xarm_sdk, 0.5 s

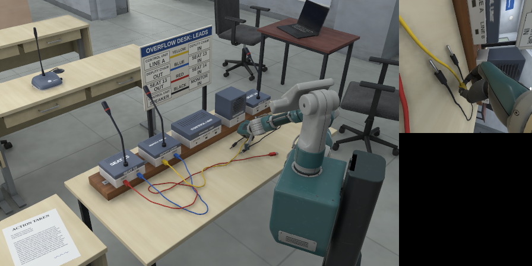R 411 -701 34, -14 -61 -78, 97 -23 1, 2, tips 17 35 123, 16 60 124, 7 45 63, -10 43 56, -22 42 51. Base. Camera -28 891 1128, 34 -77 -55, -91 -41 0
arm.set_servo_cartesian([411.0, -701.3, 34.4, 179.5, 38.5, 76.5])
arm.set_gripper_position(20)
arm.move_thumb(17.3, 35.1, 123.4)
arm.move_index(15.6, 60.1, 124.2)
arm.move_middle(6.6, 44.6, 63.0)
arm.move_ring(-10.2, 43.0, 56.0)
arm.move_little(-21.9, 41.8, 51.1)
base.move(0.0, 0.0, 0.0)

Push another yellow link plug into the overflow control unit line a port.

arm.set_servo_cartesian([418.4, -681.6, 117.9, 178.7, 39.5, 85.3])
arm.set_gripper_position(0)
arm.move_thumb(19.8, 56.4, 115.1)
arm.move_index(19.3, 39.1, 115.5)
arm.move_middle(6.5, 44.7, 63.9)
arm.move_ring(-10.5, 42.8, 55.8)
arm.move_little(-21.5, 41.7, 51.7)
